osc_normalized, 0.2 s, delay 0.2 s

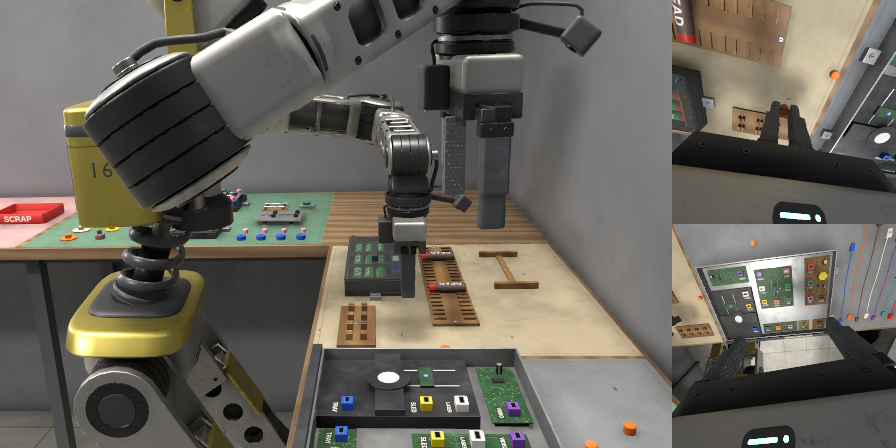R 330 -400 315, 0 0 -100, 0 -100 0, 110. L 344 -11 76, 0 1 -100, -13 -99 -1, 13. Base. Camera 177 -937 449, 6 96 -27, 100 -7 -3

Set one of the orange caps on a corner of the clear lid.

[0.000, 0.000, 0.000, 0.000, 0.000, 0.000, -1.00, 0.030, 0.288, 0.005, 0.000, 0.000, 0.000, 1.00, 0.000, 0.000, 0.000]
